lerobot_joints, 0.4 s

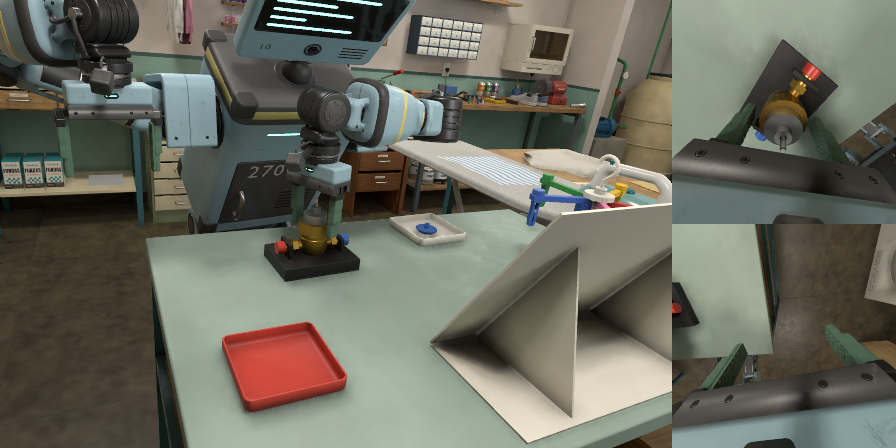R joints 40 110 16 117 119 -101 32, 357 -428 190, 0 0 -100, 0 -100 0, 110. L joints 132 -5 -86 84 -80 95 -164, 434 -108 80, 0 1 -100, -96 -29 0, 76. Torso joints 328. Base. Camera 1120 -550 411, -76 54 -37, 55 83 10
{"right_j1.pos": 40.5, "right_j2.pos": 109.7, "right_j3.pos": 16.1, "right_j4.pos": 117.4, "right_j5.pos": 119.1, "right_j6.pos": -101.3, "right_j7.pos": 31.7, "right_grip.pos": 100, "left_j1.pos": 132.4, "left_j2.pos": -4.6, "left_j3.pos": -85.9, "left_j4.pos": 83.9, "left_j5.pos": -80.2, "left_j6.pos": 94.8, "left_j7.pos": -164.1, "left_grip.pos": 69, "t1.pos": 328.0, "forward.pos": 0.0, "left.pos": 0.0, "turn_left.pos": 0.0}

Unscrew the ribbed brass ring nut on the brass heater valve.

{"right_j1.pos": 40.5, "right_j2.pos": 109.7, "right_j3.pos": 16.1, "right_j4.pos": 117.4, "right_j5.pos": 119.1, "right_j6.pos": -101.3, "right_j7.pos": 31.8, "right_grip.pos": 100, "left_j1.pos": 132.4, "left_j2.pos": -4.6, "left_j3.pos": -85.9, "left_j4.pos": 83.8, "left_j5.pos": -80.3, "left_j6.pos": 94.7, "left_j7.pos": -164.1, "left_grip.pos": 33, "t1.pos": 328.0, "forward.pos": -0.1, "left.pos": 0.1, "turn_left.pos": 0.0}
